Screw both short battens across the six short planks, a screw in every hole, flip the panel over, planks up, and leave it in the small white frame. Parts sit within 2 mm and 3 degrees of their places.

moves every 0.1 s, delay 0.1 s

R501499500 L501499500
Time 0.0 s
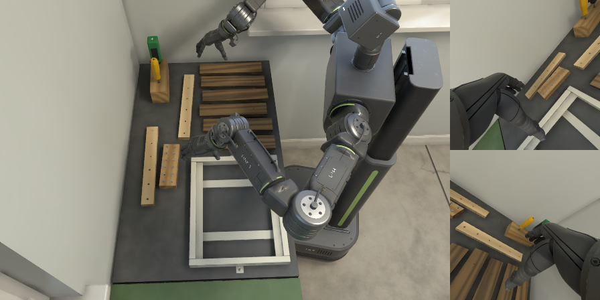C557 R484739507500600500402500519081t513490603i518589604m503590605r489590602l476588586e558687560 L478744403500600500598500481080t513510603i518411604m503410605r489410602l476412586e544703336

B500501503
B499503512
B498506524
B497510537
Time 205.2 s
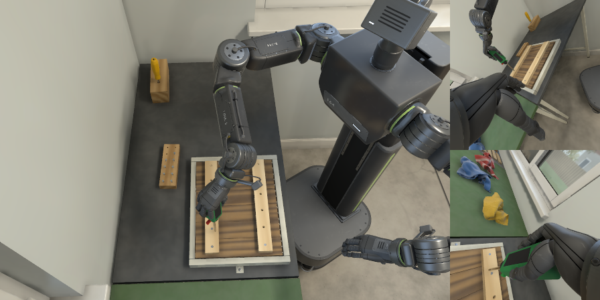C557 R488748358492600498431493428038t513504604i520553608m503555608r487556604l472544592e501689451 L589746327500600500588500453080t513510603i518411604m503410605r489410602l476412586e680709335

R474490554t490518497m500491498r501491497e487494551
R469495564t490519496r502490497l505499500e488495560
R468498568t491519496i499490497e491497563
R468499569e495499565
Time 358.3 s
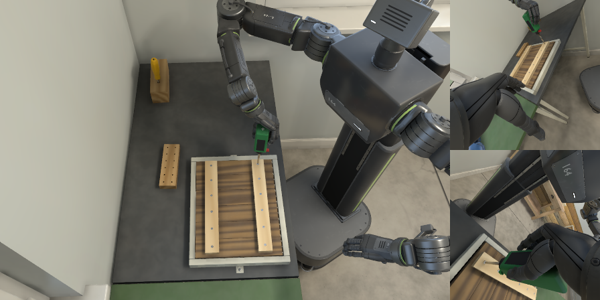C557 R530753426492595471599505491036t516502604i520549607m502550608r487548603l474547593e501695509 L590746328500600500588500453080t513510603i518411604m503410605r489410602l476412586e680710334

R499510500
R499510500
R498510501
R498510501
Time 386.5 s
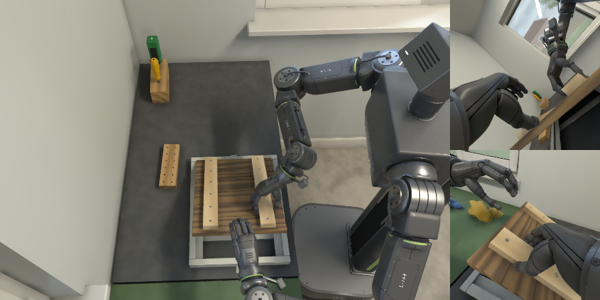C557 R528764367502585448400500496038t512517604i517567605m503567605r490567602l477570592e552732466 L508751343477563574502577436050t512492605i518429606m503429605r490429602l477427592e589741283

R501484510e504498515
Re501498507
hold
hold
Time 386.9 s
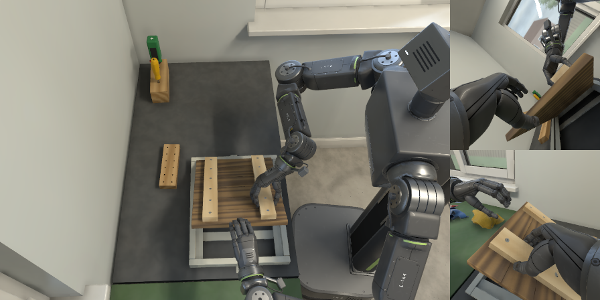C557 R528759370502581442400500496038t512517604i516567605m503567605r490567602l477570592e553732472 L508751343477563574502577436050t512492605i518429606m503429605r490429602l477427592e589741283

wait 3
L502499502
L503499502
L503498503
Rt505539482i501476494m501486496r499494499
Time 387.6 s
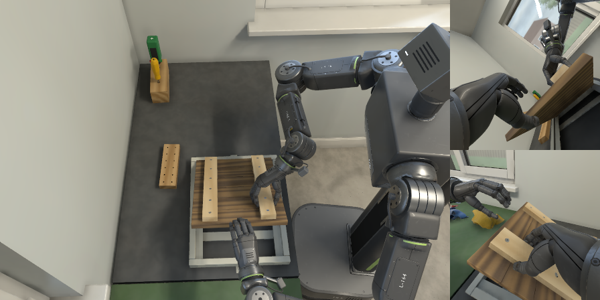C557 R528759370502581441400500496038t512517604i516567605m503567605r490567602l477570592e553732472 L509751344477563574502577436050t512492605i518429606m503429605r490429602l477427592e589741282

hold
hold
hold
L500505508t500495500i500504500m500505500r500505500l500504500
L498511515
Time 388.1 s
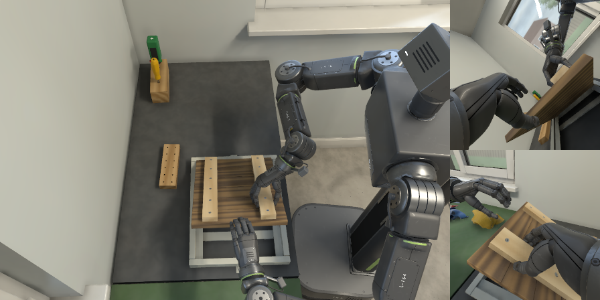C557 R528759370502581442400500496038t512517604i518567605m503567605r488567602l477570592e553732472 L509751344477563574502577436049t512492605i518429606m503430605r490429602l477427592e589741282

L498515522t500495500i500504500m500505500r500505500l500504500
L499515526t500496500i500505500m500505500r500505500l500504500
L500513525t500496500i500505500m500505500r500505500l500504500
L501510523t500496500i500506500m500505500r500505500l500504500
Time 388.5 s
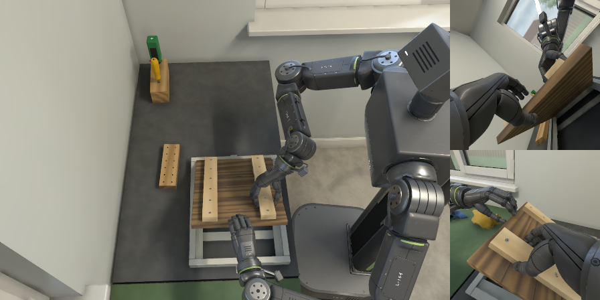C557 R528759370502581442400500496038t512517604i518567605m503567605r488567602l477570592e553732472 L508755350477563574502577436037t512486605i518435606m503437605r490436602l477434592e588744285

L501506516t500496500i500506500m500505500r500505500l500504500
L502503509t500496500i500507500m500505500r500505500l500504500
Lt500496500i500507500m500505500r500505500l500504500
Lt500495500i500507500m500505500r500505500l500504500
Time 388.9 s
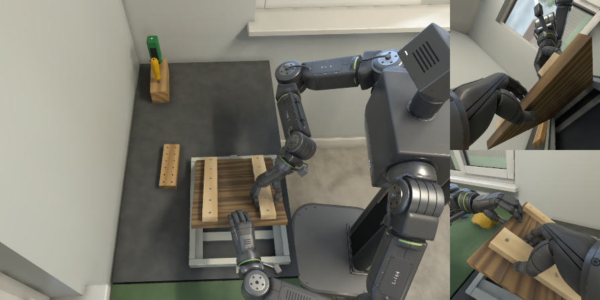C557 R528759370502581442400500496038t512517604i518567605m503567605r488567602l477570592e553732472 L508757355477563574502577436025t513481605i518443606m504443605r490442602l477439592e587747288

Lt500495500i500507500m500505500r500505500l500505500
Lt500495500i500507500m500505500r500505500l500505500
Lt500500499i500502499m500505500r500505500l500506500
Lm500506500r500505500l500506500
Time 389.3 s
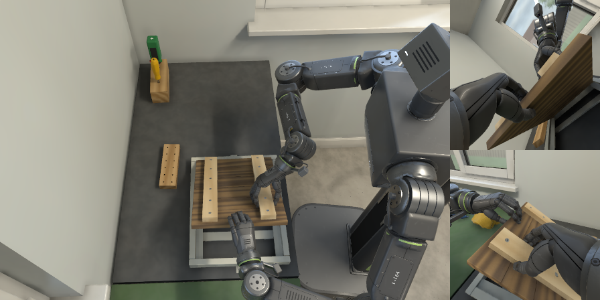C557 R528759370502581442400500496038t512517604i518567605m503567605r488567602l477570592e553732472 L508757355477563574502577436015t513477605i518449607m504449606r490449602l477445592e587747288

Lt500498500i500503499m500502500r500506500l500506500
Lt501482496i499512497m500503498r500506500l500508500
Lt503467487i499519493m500507496
Lt506458477i499524488m501510494r501507497
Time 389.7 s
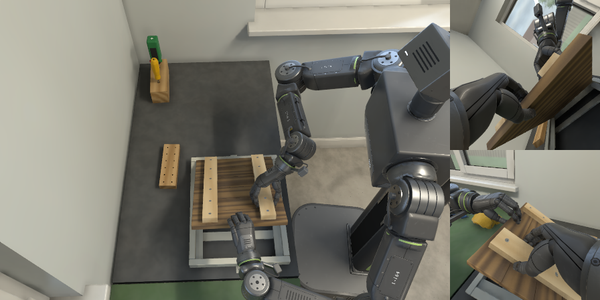C557 R528759370502581442400500496038t512517604i518567605m503567605r488567602l477570592e553732472 L508757355477563574502577436013t513477605i518451606m503451605r489453603l476453592e587747288

Lt505459477r501509496
L502499501500500500500t505459477i496525488m500511495l500502500
hold
R501500501t504531489i500482496m500489497r501495500 Lr502509496l501503499
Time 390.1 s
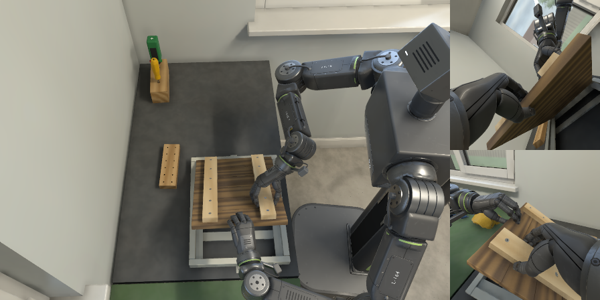C557 R528759370502581442400500496038t512517604i518567605m503567605r488567602l477570592e553731472 L508757355477562575502577436011t513476605i518451606m503452605r489454603l476456592e587747288

Rt501511498i500494499m500496499r500498500
Rt500499500i500501500m500501500r500501500
R502498501i500502500r500502500l500502500
Rt500499499i500502500m500502500r500502500
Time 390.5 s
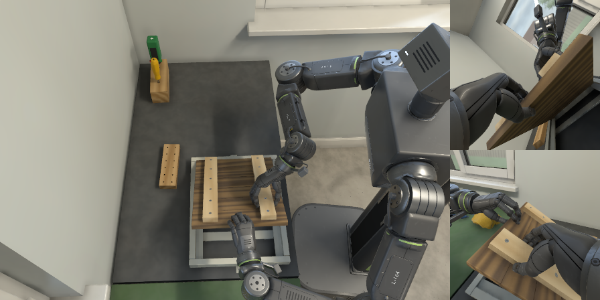C557 R528759369502581441400500496042t512514605i518568605m503568605r489569602l477570592e553732472 L508758355477562575502577436011t513477605i518453606m502453605r489454603l476457592e587748288

Rt500499500i500502500m500503500r500503500
Rt500495500i500505500m500506500r500506500l501503500
Rt501489500i500509500m500509500r500509500l500507498
Rt501492500i500506500m500505500r501506500l500506498
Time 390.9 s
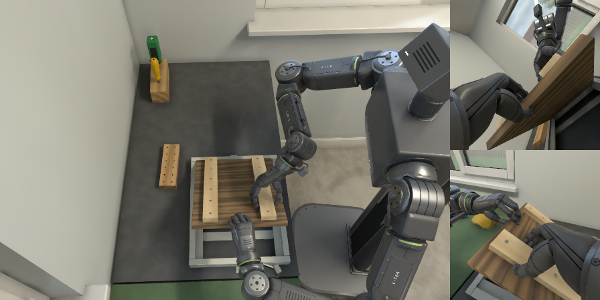C557 R528759370502581441400500496050t512511604i518573605m503573605r489573602l477574592e553732472 L508758355477562575502577436011t513477605i518453606m502453605r489454603l476457592e587748288

Ri500501500m500501500r501501500l500504498
R501498502i500497500m500497500r501497500l500501500
R501489507t500501500i500497500l500498501
R501478514t500501500r500498500l500497502
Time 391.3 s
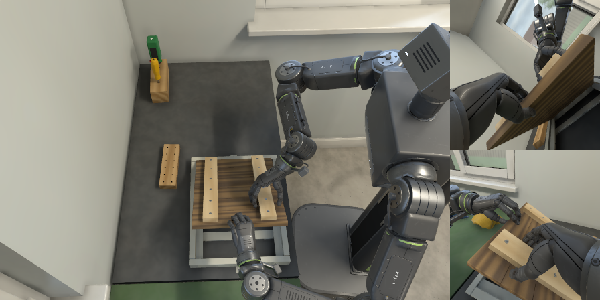C557 R528759370502581441400500496058t513504604i518574605m503575605r490575602l477578590e553731472 L508758355477562575502577436011t513477605i518453606m502453605r489454603l476457592e587748288

R502466527501500500500e499475523
R503460541503500500500e502467534
R505464554506500500500e506454546
R508474564509500500500e514453552 L501497501t505458477i498523488m502509496l500501500
